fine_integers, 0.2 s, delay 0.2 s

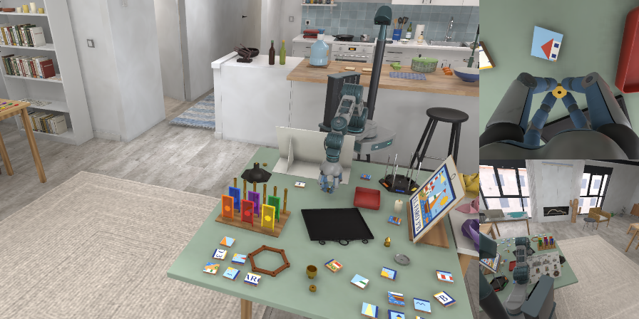R 338 -528 855, 0 1 -100, 98 -22 0, 19, tips 0 -18 157, 19 0 157, 0 20 157, -19 0 157. Base. Camera 1449 -1685 1801, -77 45 -45, 50 86 0
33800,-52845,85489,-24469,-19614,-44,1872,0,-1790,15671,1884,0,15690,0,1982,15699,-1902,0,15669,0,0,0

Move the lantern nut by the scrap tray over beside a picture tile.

32540,-55998,82234,-24825,-19279,64,377,0,-916,15242,485,0,14955,0,484,14938,-504,0,14937,16,0,6
